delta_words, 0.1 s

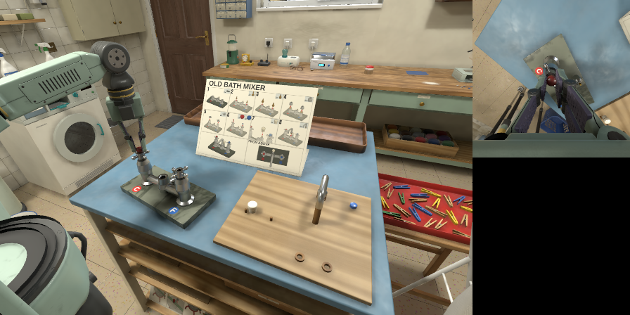R -308 343 598, 0 100 0, 91 0 41, 16. Base. Camera 508, -2 56 83, 100 4 0

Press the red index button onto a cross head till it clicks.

R down 5 close 16 B500500500
